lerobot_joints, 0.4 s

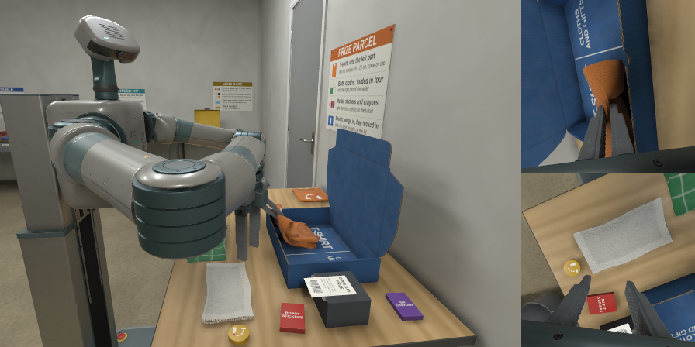R joints 86 57 -85 134 -91 92 -73, 443 -260 932, 0 0 -100, 50 86 0, 59. L joints 78 29 -103 130 -154 95 15, 588 86 866, 71 0 -70, -70 0 -71, 8. Torso joints 677. Base. Camera 386 -908 1302, 13 96 -26, 99 -13 1
{"right_j1.pos": 86.3, "right_j2.pos": 56.8, "right_j3.pos": -85.4, "right_j4.pos": 133.9, "right_j5.pos": -90.5, "right_j6.pos": 92.3, "right_j7.pos": -72.8, "right_grip.pos": 46, "left_j1.pos": 77.7, "left_j2.pos": 28.5, "left_j3.pos": -102.9, "left_j4.pos": 130.0, "left_j5.pos": -154.4, "left_j6.pos": 95.1, "left_j7.pos": 15.0, "left_grip.pos": 7, "t1.pos": 677.3, "forward.pos": 0.0, "left.pos": 0.0, "turn_left.pos": 0.0}

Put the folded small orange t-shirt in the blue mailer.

{"right_j1.pos": 86.1, "right_j2.pos": 56.8, "right_j3.pos": -85.5, "right_j4.pos": 133.9, "right_j5.pos": -90.8, "right_j6.pos": 92.2, "right_j7.pos": -72.8, "right_grip.pos": 46, "left_j1.pos": 77.3, "left_j2.pos": 27.3, "left_j3.pos": -106.3, "left_j4.pos": 135.5, "left_j5.pos": -160.8, "left_j6.pos": 101.3, "left_j7.pos": 19.7, "left_grip.pos": 4, "t1.pos": 678.7, "forward.pos": 0.0, "left.pos": 0.0, "turn_left.pos": 0.0}
